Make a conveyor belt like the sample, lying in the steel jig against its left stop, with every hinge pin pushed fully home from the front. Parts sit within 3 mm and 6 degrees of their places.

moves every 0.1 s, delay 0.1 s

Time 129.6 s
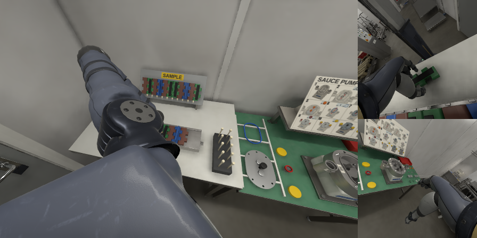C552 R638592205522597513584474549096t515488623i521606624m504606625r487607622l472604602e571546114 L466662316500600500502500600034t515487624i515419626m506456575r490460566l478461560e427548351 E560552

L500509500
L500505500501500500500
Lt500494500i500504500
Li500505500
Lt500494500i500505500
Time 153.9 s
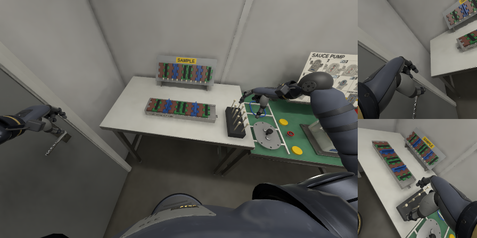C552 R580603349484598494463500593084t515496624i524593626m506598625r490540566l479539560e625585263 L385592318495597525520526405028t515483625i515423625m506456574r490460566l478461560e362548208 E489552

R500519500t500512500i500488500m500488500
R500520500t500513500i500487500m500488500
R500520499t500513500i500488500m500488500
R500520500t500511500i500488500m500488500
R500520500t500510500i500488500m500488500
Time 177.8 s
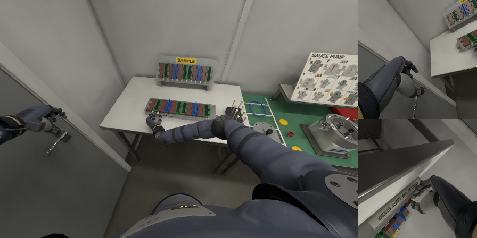C552 R462651377518509598407534514022t515529624i523566625m506566626r490541565l479539559e541595316 L385593318495597525520526405028t515483625i515423625m506456574r490460566l478461560e362548208 E489552

R507493501
R505496505
R502498507
R502499509
R502499508
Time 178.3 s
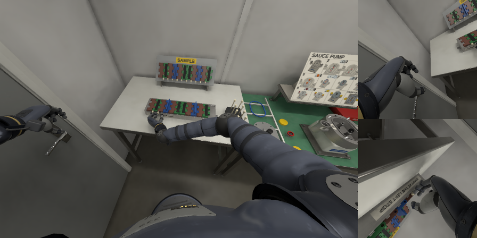C552 R464649379518509598407534514022t515529624i523566625m506566626r490541565l479539559e545593318 L385593318495597525520526405028t515483625i515423625m506456574r490460566l478461560e362548208 E489552

R503499507
hold
hold
hold
R501500502e498497502
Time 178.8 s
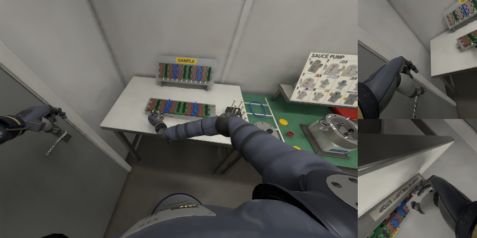C552 R464649380517509598407534513022t515529624i523565625m506566626r490541565l479539559e545593319 L385592318495597526520526405028t515483625i515423625m506456574r490460566l478461560e362548208 E489552

R501499498i501501501
R507493491499501500500
R516487483498502500500
R531481481495505501500i500499500
R544478482491509502500e541484507
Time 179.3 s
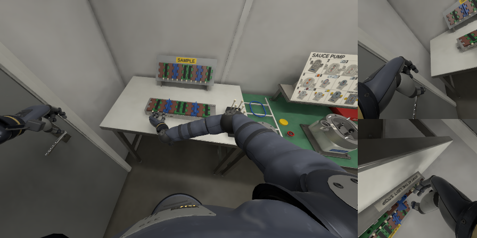C552 R469645375520511597407534515022t515529624i524566626m506566626r490541565l479539559e550591320 L385592318495597525519526405028t515483625i515423625m506456574r490460566l478461560e362548207 E489552

R553477485486513503500
R557478488483515504500
R559479491481517506500
R561480493480520508500e548479494
R561481494479522511500e548476491
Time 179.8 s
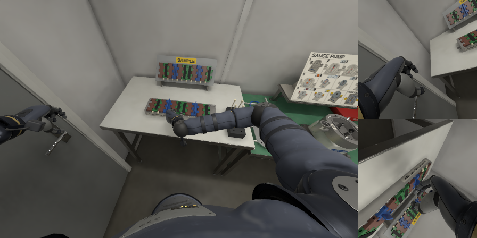C552 R499634368540540582410533528022t515529624i524565626m506566626r490541565l479539559e574582321 L385592318495597525519526405028t515483625i515423625m506456574r490460566l478461560e362548207 E489552

R561482495478522513500e549475486
R561483497479523515500
R560484498479524517500
R559487499481523519500
R558488499483523520500
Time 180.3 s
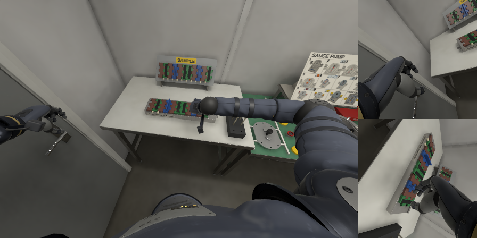C552 R532627364549577539419525552022t515529624i524565626m506566626r490541565l479539559e601570312 L385592318495597525519526405028t515483625i515423625m506456574r490460566l478461560e362548207 E489552

R556490499484523522500
R555491499486523523500
R555492499489523524500
R555494498491523525500
R553497498493522524500
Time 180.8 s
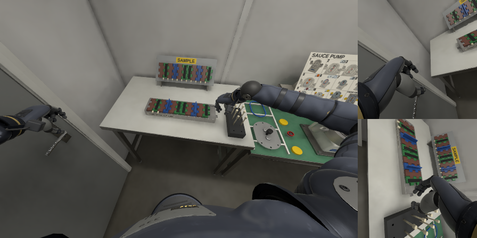C552 R563623362515599499442510581022t515529624i524565626m506566626r490541565l479539559e625559286 L385592318495597525519526405028t515483625i515423625m506456574r490460566l478461560e361548207 E489552

R549500497495520523500
R541503497497515518500
R532504498499511512500
R519505499499506507500
R509504499
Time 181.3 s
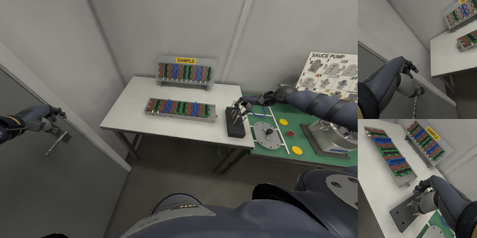C552 R581624361485599494462500593022t515529624i524565626m506566626r490541565l479539559e631553274 L385592318495597526519526405028t515483625i515423625m506456574r490460566l478461560e361548208 E489552

R503502499500501500500
hold
R500500500500500500500
R500500500
hold
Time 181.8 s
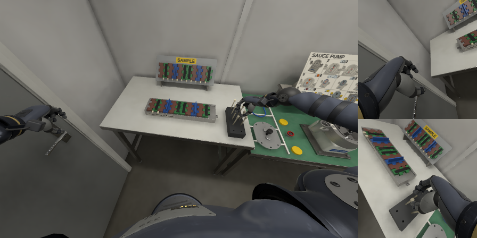C552 R583624361484598494463500593022t515529624i524565626m506566626r490541565l479539559e631553273 L385592318495597525520526405028t515483625i515423625m506456574r490460566l478461560e361548208 E489552

hold
R499506499
R499512498
R500514499
R501512500
R500508500
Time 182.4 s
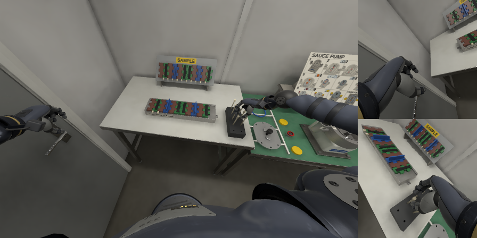C552 R583628361484598494463500593022t515529624i524565626m506566626r490541565l479539559e631554274 L385592318495597525519526405028t515483625i515423625m506456574r490460566l478461560e361548208 E489552

R499505500t500504500i500494500m500495500
Rt500505500m500494500
Rt500505500i499493500m500494500
Rt500505500i499493500m500494500
Rt500504500i500493500m500494500
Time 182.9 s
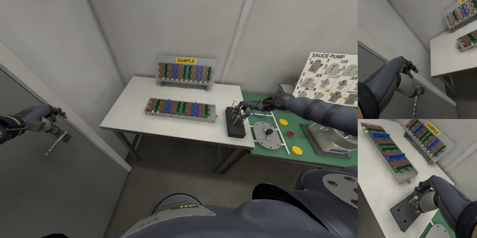C552 R582631361484598493463500593012t515533624i524559626m506560626r490541565l479539559e631554274 L385592318495597525520526405028t515483625i515423625m506456574r490460566l478461560e361548208 E489552

Rt500505500i500493499m500494499
Rt500500499
Rt500505498m500498498
R500499500t501507498r500500497l500501498
R501493500m500498499l501500497
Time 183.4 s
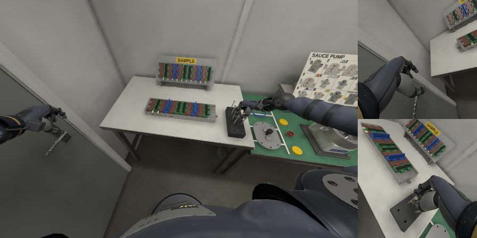C552 R582631361484598494463500593005t515534625i524553626m506555626r490541565l479539559e631554274 L385592318495597525520526405028t515483625i515423625m506456574r490460566l478461560e361548208 E489552

R500486500r500500497
R500476499t501505499r500500497l500500498
R499469500500499499500
R494471501500497497500l500501499
R485479502499494494500
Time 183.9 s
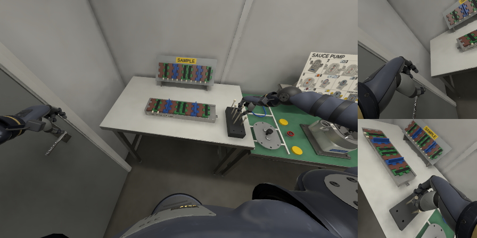C552 R582621361484599494463500593004t515536625i524553626m506556626r490541561l479539556e631552272 L385592318495597525520526405028t515483625i515423625m506456574r490460566l478461560e361548208 E489552

R470488502499488489500
R457493502499482482500e488511533
R445497499501478478500e481512543
R439500495503476476500e475512548
R436505488505476475500
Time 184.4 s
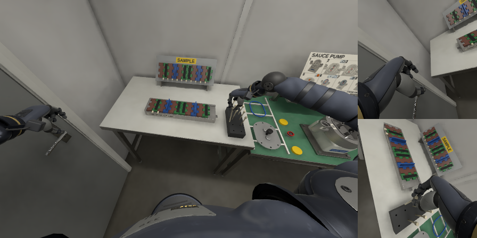C552 R566615361511599493442512580004t515536625i524553626m506556626r490541561l479540555e626556285 L385592318495597525520526405028t515483625i515423625m506456574r490460566l478461560e361548207 E489552

R436508485508475475500
R437512482510475477500
R438515479512475478500
R440518478514475479500
R442521478516475481500e444519534
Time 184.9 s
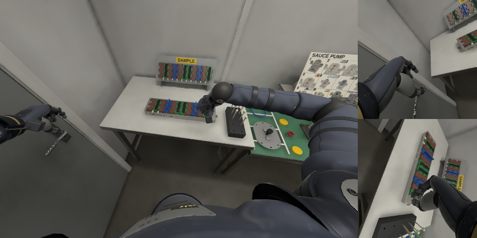C552 R530620352552581528420535549004t515536625i524553626m506556626r490541561l479540555e599567314 L385592318495597525520526405028t515483625i515423625m506456574r490460566l478461560e361548208 E489552

R443524478518475482500e441519529
R444526480519475484500
R445530484520475486500
R445532489521475488500
R445533495522477491500e445522502
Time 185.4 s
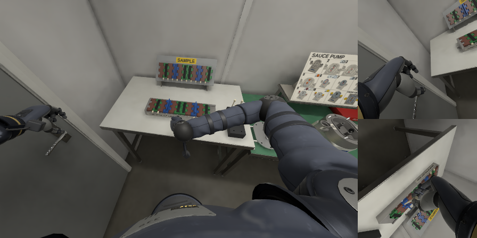C552 R503632345551550570416547527004t515536625i524553626m506556626r490541561l479540555e574577323 L385592318495597525520526405028t515483625i515423625m506456574r490460566l478461560e362548208 E489552

R446533501520479493500t501506498i499497499e449519498
R448532507517482495500r500501499l500500499e456520493
R453529512513485497500e468525487
R464522513508490499500e478520488
R476515512504495500500
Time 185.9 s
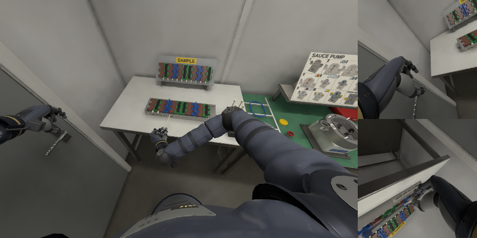C552 R473647346525515596415550514003t515536624i524553626m506556626r490541560l479540555e548589320 L385592318495597525520526405028t515483625i515423625m506456574r490460566l478461560e362548208 E489552

R486509509
R494505506500499500500
R498503503
hold
R501500500
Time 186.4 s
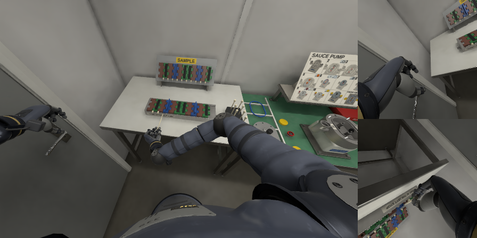C552 R465651350520511597414550512003t515536624i524553626m506556626r490542560l478540554e542593318 L385592318495597525519526405028t515483625i515423625m506456574r490460566l478461560e362548208 E489552

hold
hold
hold
hold
R502502505
R504503510500499500500
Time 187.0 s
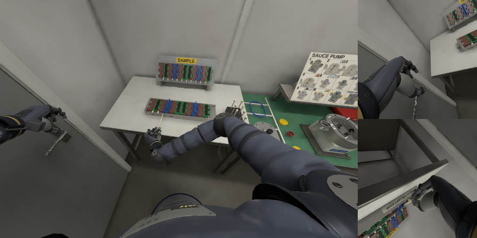C552 R465652351520511597414550512003t516536624i524553626m506556626r490542560l478540554e542593318 L385592318495597525520526405028t515483625i515423625m506456574r490460566l478461560e362548208 E489552

R504502510
R503501508
R501500507
R501499507
R501499505
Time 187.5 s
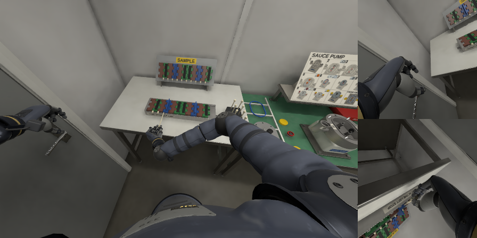C552 R467652355519511597414550511003t515536624i524553626m506556626r490542560l478540554e544592319 L385592318495597525520526405028t515483625i515423625m506456574r490460566l478461560e362548208 E489552

hold
hold
R500500500
R500500501t501506498m500496498r500500501
R501500507t501510497i498495498m500494497r500500499l500501499
R502500515i498494498r500501498l500501498
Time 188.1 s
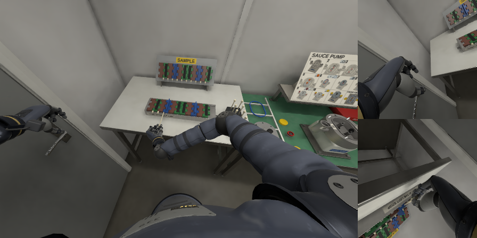C552 R467652356519512597414550511003t516536624i524553626m506556626r490542560l478540554e544591319 L385592318495597525520526405028t515483625i515423625m506456574r490460566l478461560e362548208 E489552

R505500526t501511497
R506500534r499501497l500501498e503491505
R507500538e501490506
R506500537
R505500530
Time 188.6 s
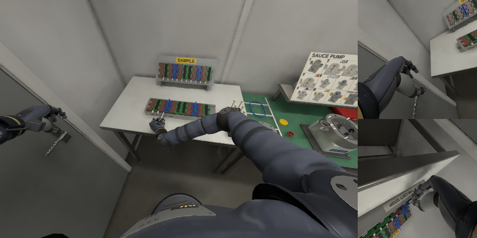C552 R469652373520511597414550512002t516537624i524553626m506556625r490543557l478542552e545588321 L385592318495597525520526405028t515483625i515423625m506456574r490460566l478461560e361548207 E489552

R503499520t501509497i499495498m500495498
R502499510t500503499i500499499m500498499
Rt500499500i500501500m500501500
Rt500498500i500502500m500502500
Rt500497500i500503500m500503500
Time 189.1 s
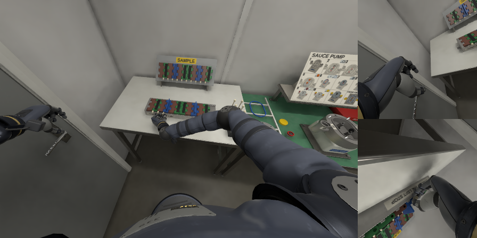C552 R470652380519511597414550511005t515535624i524554626m506557626r489543556l478542551e545587322 L385592318495597525520526405028t515483625i515423625m506456574r490460566l478461560e362548208 E489552

Rt500496500i500504500m500504500
Rt500492500i499513500m500509500r500500502l501498502
Rt500495500i499510500m500507500r500498506l500499503
Rm500504500r500499504l501498506
Ri500501500
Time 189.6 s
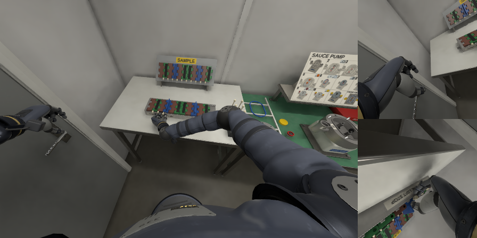C552 R470652380519511597414550511022t515528624i523565626m506566626r490541560l478540554e545587322 L385592318495597525520526405028t515483625i515423625m506456574r490460566l478461560e362548208 E489552

R500500499r501498503l500500503
R499500495r501498504l500500502
R499500492r500499504
R500498491
R503495492l501500501
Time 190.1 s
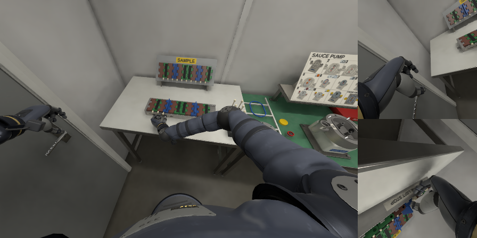C552 R470652378519512597414550511022t515528624i523565626m506566626r490540565l478539559e545587321 L385592318495597525520526405028t515483625i515423625m506456574r490460566l478461560e362548208 E489552

R505492494
R507490498r500500501
R507492501
R504495504
R503498507
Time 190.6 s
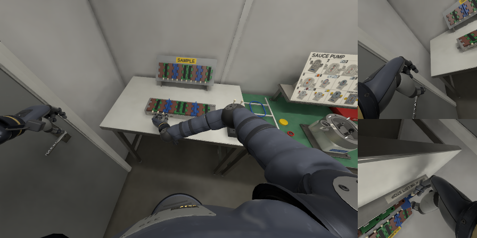C552 R473648376519512597414550511022t515528624i523565626m506566626r490540566l479539559e550585323 L385592318495597525519526405028t515483625i515423625m506456574r490460566l478461560e361548208 E489552

R502499509e498496502
R502500508
R502500506
R503500506
Ri501502500
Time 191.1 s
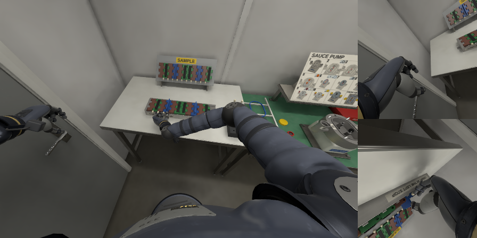C552 R473648379519512598414550510022t515528624i523564625m506566626r490540566l479539559e550584324 L385592318495597526520526405028t515483625i515423625m506456574r490460566l478461560e362548208 E489552

R503500506501501500500
hold
R503499505i500503501
hold
Ri500503501
R501500502
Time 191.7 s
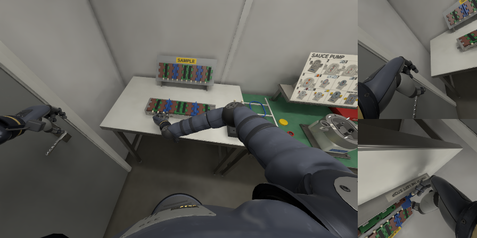C552 R473648379519512598414550510022t515528624i524564625m506566626r490540566l479539559e550584324 L385592318495597526520526405028t515483625i515423625m506456574r490460566l478461560e362548208 E489552

R500499499500502500500
R502495494495505501500i500503501
R506490490488508502500i500502501
R515485487481513504500i500499500
R524482487476517506500e519479508
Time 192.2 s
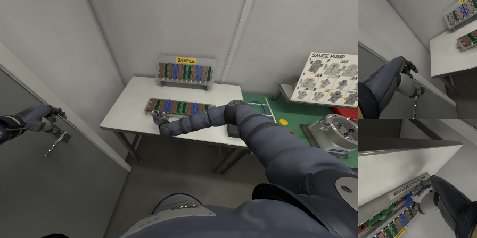C552 R476646375527523593414550512024t515528624i524568626m506566626r490540566l479539559e551582324 L385592318495597525520526405028t515483625i515423625m506456574r490460566l478461560e362548207 E489552

R534480488474519509500i500498499
R542480490473520511500
R551480491473520513500
R558479492474520515500
R563480494476519516500e564480483
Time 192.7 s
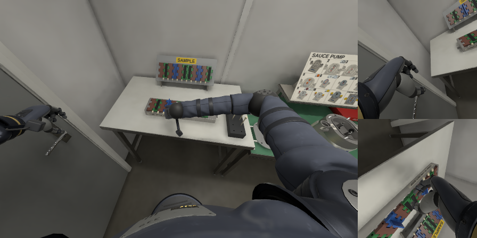C552 R501636368545572553411539522022t515528624i524566625m506566626r490540566l479539559e577570324 L385592318495597525519526405028t515483625i515423625m506456574r490460566l478461560e362548207 E489552

R565481495479518516500
R566483495481517516500
R567485495483516516500
R568486496485515516500
R568487496487514516500
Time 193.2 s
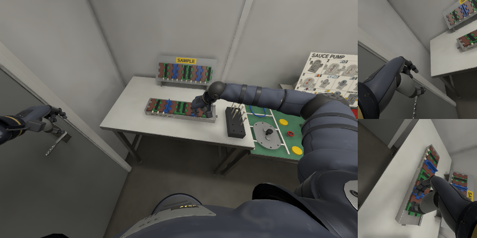C552 R532629364531594516410524536022t515528624i524566625m506566626r490540566l479539559e603564312 L385593318495597525520526405028t515483625i515423625m506456574r490460566l478461560e362548207 E489552

R568488496489513515500
R568490497490512515500
R568492496491512514500
R568493496492511513500
R565496496493509512500
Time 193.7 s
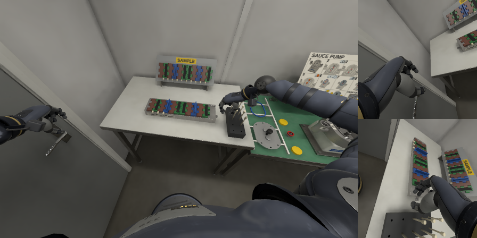C552 R567623362505600493416508553022t515528624i524566625m506566626r490540566l479539559e624558289 L385593318495597525519526405028t515483625i515423625m506456574r490460566l478461560e361548208 E489552

R560499496495508511500
R547503497497505508500
R533505497498503504500
R519505498
R509504499499501500500
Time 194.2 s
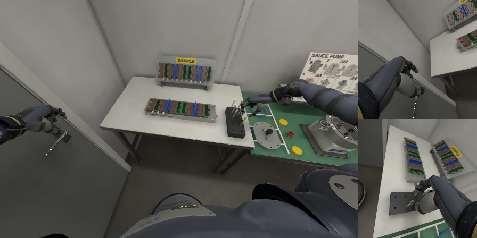C552 R592624360490599487421500562022t515528624i524566625m506566626r490540566l479539559e629556279 L385593318495597525519526405028t515483625i515423625m506456574r490460566l478461560e361548208 E489552

R503502500
hold
hold
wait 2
R499506500
R499511500
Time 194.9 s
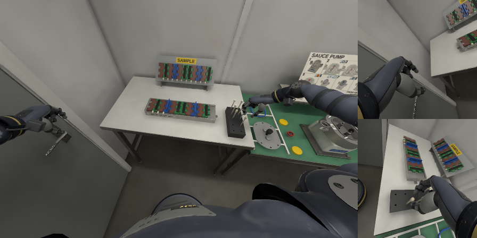C552 R594625360490599486422500562022t515528624i524566625m506566626r490540566l479539559e629556279 L385593318495597525520526405028t515483625i515423625m506456574r490460566l478461560e361548208 E489552

R499514500500500501500
R500512500
R500509499
R500504500t500504500i500496500m500495500
Rt500505500m500494500
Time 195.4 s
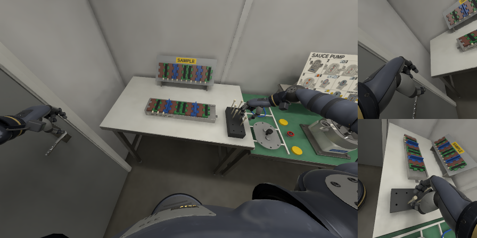C552 R593631360489598486422500562022t515528624i524566625m506566626r490540566l479539559e628557280 L385593318495597525519526405028t515483625i515423625m506456574r490460566l478461560e361548207 E489552

Ri500495500m500494500
Rt500505500i500495500m500494500
Rt500504500i500495500m500494500
Rt500504500i500495500m500494499
Rt500505500i500495500m500494499
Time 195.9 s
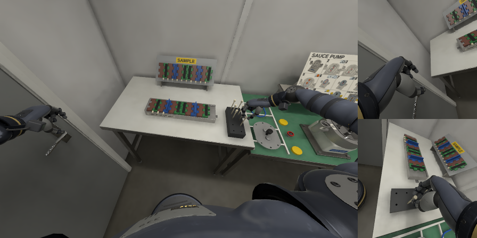C552 R593631360489598486422500562007t516535625i524558625m506556626r490540566l479539559e628558280 L385593318495597525520526405028t515483625i515423625m506456574r490460566l478461560e361548208 E489552

Rt499500500i500495500m500499500
Rt500504498i499499499m500498499
Rt500507497i499499498m499497498r500500497l500500498
Ri499500499
R500495499t500507499i500497500r500500497l500500497
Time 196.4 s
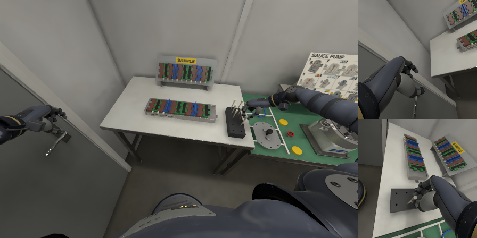C552 R593631360489598486422500562005t515536624i524556625m506554625r490540565l479539558e628558280 L385593318495597525520526405028t515483625i515423625m506456574r490460566l478461560e361548208 E489552

R500487499t500506499i500496500r500500497
R500477500r500501498l500501498
R499470500r500501498
R497471500
R491476501500499499500
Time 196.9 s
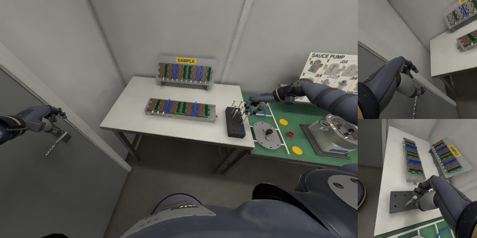C552 R593619360489598486422500562004t515536625i525556626m506554625r490541561l478540555e629555278 L385593318495597525520526405028t515483625i515423625m506456574r490460566l478461560e361548208 E489552

R477482502501498498500
R461487503502497497500e498497507
R448491501504496494500
R440494499506494491500
R436497496508493489500i498496498r500501499l501500499
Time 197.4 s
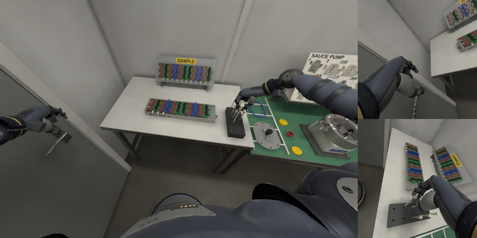C552 R575613360497599490419503558003t515536625i525556626m506553625r490541561l478540555e628554280 L385593318495597525520526405028t515483625i515423625m506456574r490460566l478461560e361548208 E489552

R435499495510492488500e488504525
R436502493511490487500e483504531
R437504491512489486500m501499500e478507535
R437508488514489486500e472510538
R438511486516489485500e467512540
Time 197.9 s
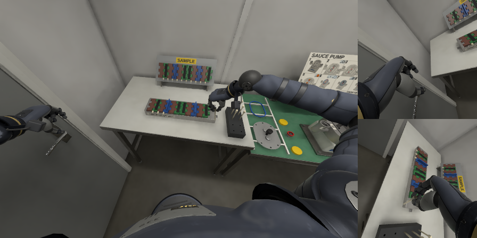C552 R542614357521597512411514545003t515536625i523556626m506553625r490541560l479540554e620557295 L385593318495597525520526405028t515483625i515423625m506456574r490460566l478461560e361548208 E489552

R439514484518487485500e460515541
R441518483520486485500e452519540
R443523483522486485500e446523537
R445527483524485485500e441529531
R449530484525484486500m500498499
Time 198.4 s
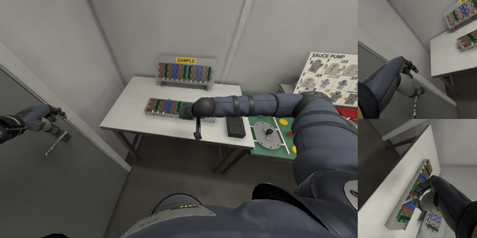C552 R510623350538577551408526529004t515536625i524556626m507553626r490541560l479540554e597565316 L385592318495597525520526405028t515483625i515423625m506456574r490460566l478461560e362548208 E489552

R453534486526484487500
R458538489528484489500
R461540494528484491500t500506498e453534498
R465540500526484493500e459529495
R469538505523486494500e465525492
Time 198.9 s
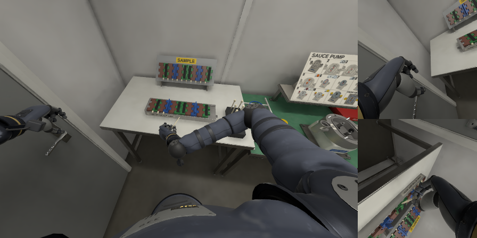C552 R486640345529534589407533517003t515536625i524556626m507553625r490541560l479540554e567584322 L385592318495597525520526405028t515483625i515423625m506456574r490460566l478461560e362548208 E489552

R476530507517490496500e473519492
R484520508510494498500
R491512507504497499500
R496506505
R498502503
